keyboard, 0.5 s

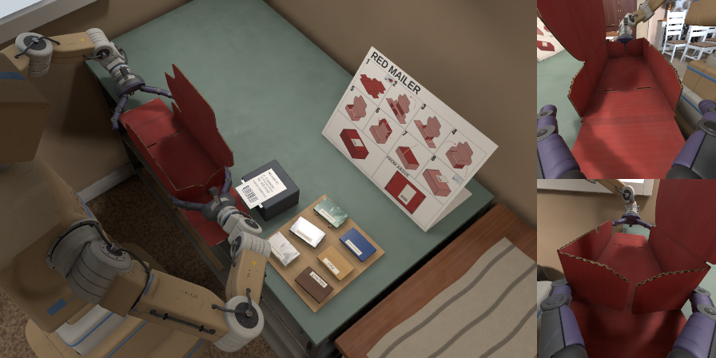R -199 1190 737, -58 24 78, 80 -1 60, 126, tips 0 -79 142, 0 87 136. L -363 1184 976, 56 26 -79, -82 0 -58, 126, tips 0 101 126, 0 -102 129. Base. Camera 1985, 0 84 53, 100 0 0

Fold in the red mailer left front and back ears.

R> index 0 -1 0 L> d15 s20
